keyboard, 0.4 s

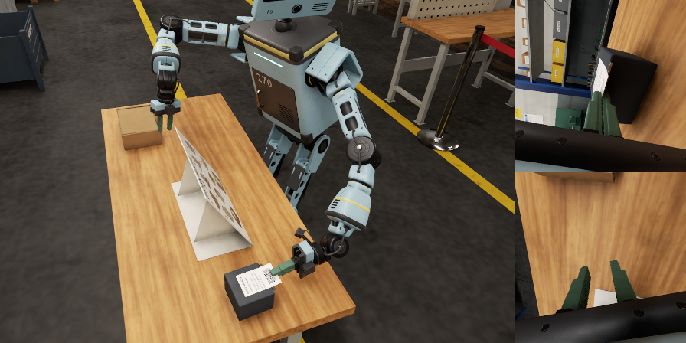R -356 849 1360, -13 99 -10, 75 17 64, 30. L 82 931 705, -90 13 -43, 12 99 5, 0. Base. Camera 1810, 2 62 79, 100 -3 0

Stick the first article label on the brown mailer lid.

L> a15 r51 s6
